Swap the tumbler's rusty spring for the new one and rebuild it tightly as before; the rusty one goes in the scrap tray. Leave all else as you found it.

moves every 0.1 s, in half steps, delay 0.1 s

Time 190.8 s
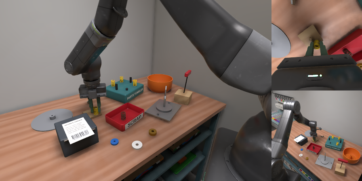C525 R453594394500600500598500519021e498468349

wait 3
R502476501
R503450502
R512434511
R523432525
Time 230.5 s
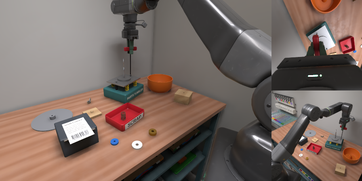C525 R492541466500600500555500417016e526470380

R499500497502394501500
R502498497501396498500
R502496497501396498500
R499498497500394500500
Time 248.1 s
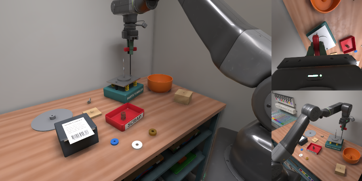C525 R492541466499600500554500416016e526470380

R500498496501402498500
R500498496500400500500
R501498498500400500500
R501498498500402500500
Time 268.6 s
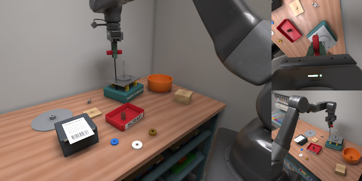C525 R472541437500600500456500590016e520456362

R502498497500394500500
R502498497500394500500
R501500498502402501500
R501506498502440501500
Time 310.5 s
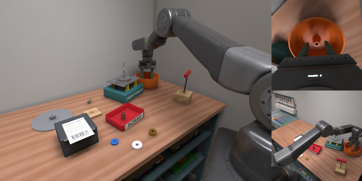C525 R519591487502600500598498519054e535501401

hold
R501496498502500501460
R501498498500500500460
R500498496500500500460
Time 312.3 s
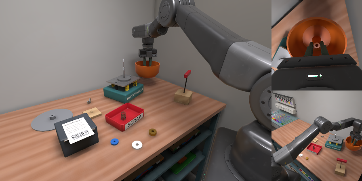C525 R519568487501600501598499519025e536490398

R481398477
R470398467
R461406459
R452416452
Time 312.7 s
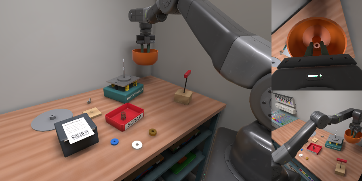C525 R512544480501600501598499519025e534477390

R445426443
R436442434
R430456430
R424476427
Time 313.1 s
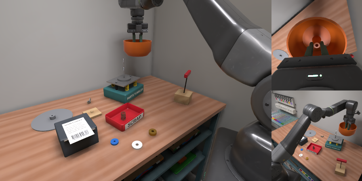C525 R500532469501600501598499518025e531469382

R425490425
R435500433
R447504447
R471504470
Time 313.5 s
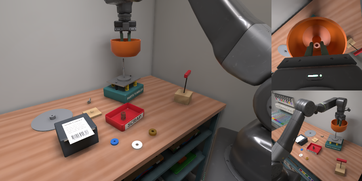C525 R485531454501600501598498518025e525461372

R491500488
hold
hold
R502504497499500502500
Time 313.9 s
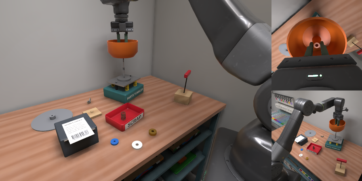C525 R482531452501600500598499518025e524460370

R504516498
R504534498501500503500
R502552497
R501564498
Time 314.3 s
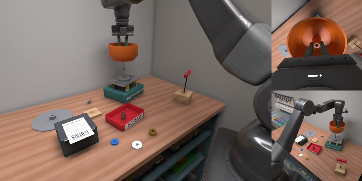C525 R482539452500600500598500519025e524461370

R499568497
R499556497
R502538497
R502518497
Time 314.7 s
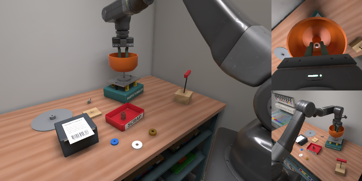C525 R482552452500600500598500519025e522464373

hold
hold
hold
R499524497
R501548498
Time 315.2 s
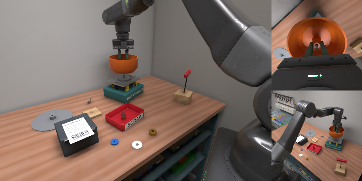C525 R482553452499600500598500519025e522465373

R501550498
R501534498
R500516496
hold
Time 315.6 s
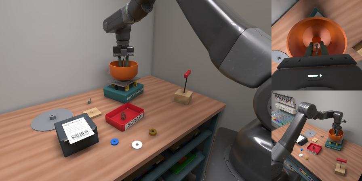C525 R482563452500600500598500518025e520468375

hold
R501498498
R501500498500500500530
hold
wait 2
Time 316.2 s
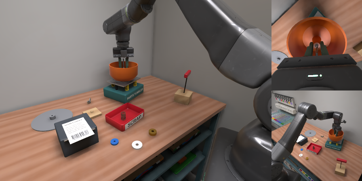C525 R482563452500600500598500519040e520468375

hold
hold
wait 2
R499464497
R499428497
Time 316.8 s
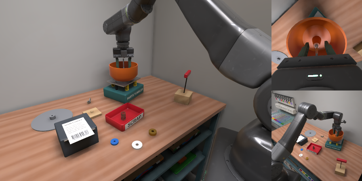C525 R482563452500600500598500519055e521467374

R502404497
R502402492
R506416473
R508438449
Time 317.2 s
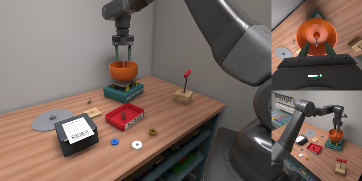C525 R482543451500600501598500519055e524459369

R514468423
R517492402
R519510394
R519522394
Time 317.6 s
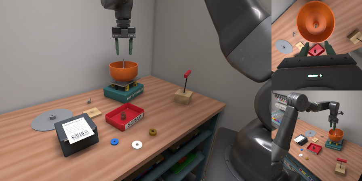C525 R486538433500600501598500519055e530445355

R518530395
R517534397
R519536398
R518540400
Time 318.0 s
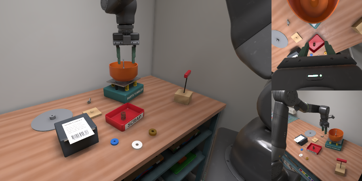C525 R489544413500600501598500519055e533439345

R518542400
R519546403
R518548404
R517552406
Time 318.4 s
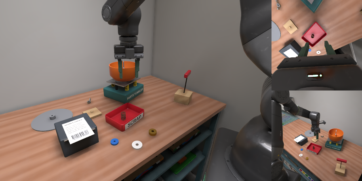C525 R493554391500600501598500518055e536434335

R519556407
R518558409
R516560412
R515564417
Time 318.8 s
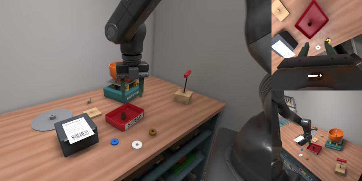C525 R497566371500600501598500519055e533433329

R516570419
R515574426
R513572441
R509562459
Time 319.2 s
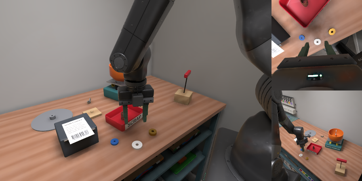C525 R500584351500600501598500518055e518440325

R506536478
hold
hold
hold
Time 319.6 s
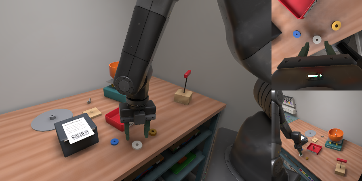C525 R501591347500600501598500519055e513443325

hold
hold
R502500501
hold
hold
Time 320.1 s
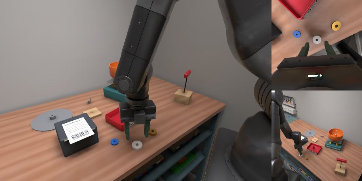C525 R501591347500600500598500518055e513443326

R500500500
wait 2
R503518499
R503538499
R503546499
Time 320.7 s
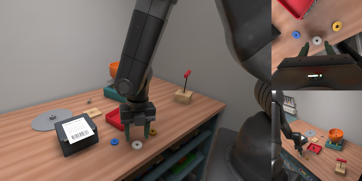C525 R501594347500600500598500519055e512444326

R503542499
R503524499
R502506501
hold
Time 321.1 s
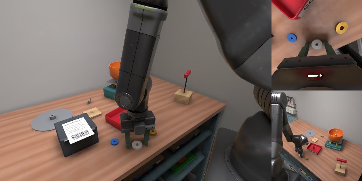C525 R501601348500600500598500518055e504452329

R503498499500500500460
R501500498500500500460
R501500498500500500460
hold
R502498501500500500460
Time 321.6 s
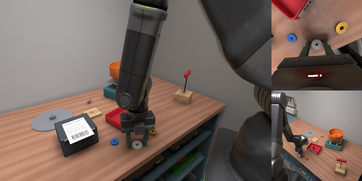C525 R501601347500600500598500518039e504452329

R502498501500500500490
R503500499500500500490
R501500498500500500490
hold
hold
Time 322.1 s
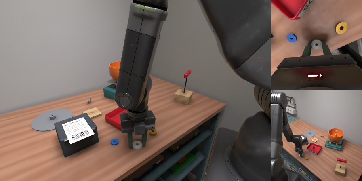C525 R501601347500600500598500518037e504452329

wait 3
R502472501
R501444503
R501422510
R498408524
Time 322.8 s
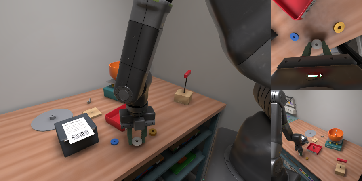C525 R501593348500600500598500518037e514443326

R495404541
R492410555
R490418566
R488426574
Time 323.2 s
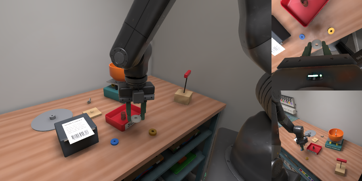C525 R499573358500600500598500518037e532433325

R486432582
R485438586
R483446590
R483452594
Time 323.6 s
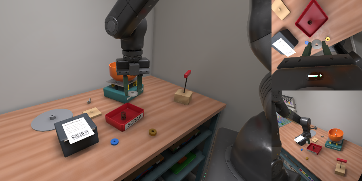C525 R497559374500600500598500519037e537431328

R484456597
R484460597
R483466598
R482470600
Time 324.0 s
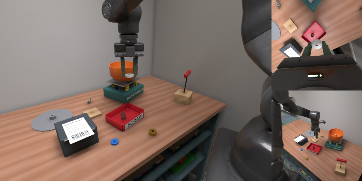C525 R492548398500600500598500518037e535436340

R482474600
R484476601
R483480603
R483484603
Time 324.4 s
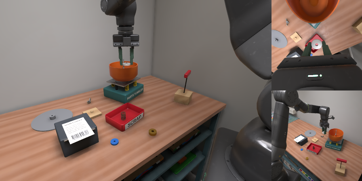C525 R488543419500600500598500518037e531441349

R483488603
R482490600
R484496588
R488498569
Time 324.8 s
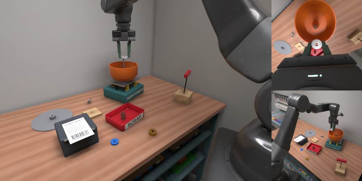C525 R484541442500600499598500519037e526454364

R493498537
R499498511
hold
hold
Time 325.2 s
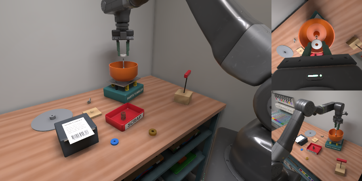C525 R482541452500600500598500519037e523462371

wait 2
R500498496
hold
R500496496
hold
R500498496
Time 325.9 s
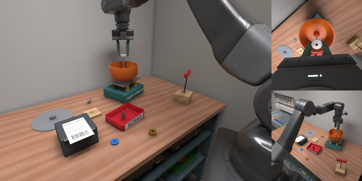C525 R482541452500600500598500518037e523461371

hold
R499502497
R501510498
R502524497
R502540497
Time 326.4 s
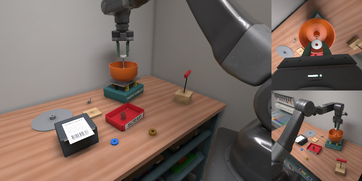C525 R482544452500600500598500518037e523462371

R499554497
R499564497
R502560497
R502544497
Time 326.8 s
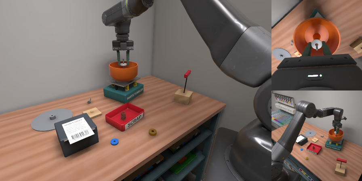C525 R482557452500600500598500518037e521466374

R501526498
hold
hold
R502498497500500500518
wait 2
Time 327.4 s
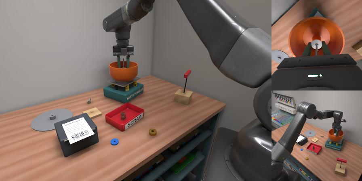C525 R482561452500600500598500519037e521467374

hold
hold
R499498497
hold
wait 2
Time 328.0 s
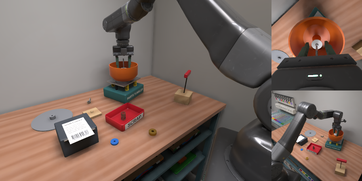C525 R482561452500600500598500519055e521467374

R501464498
R501430498
R502410497
R502408492500500500493
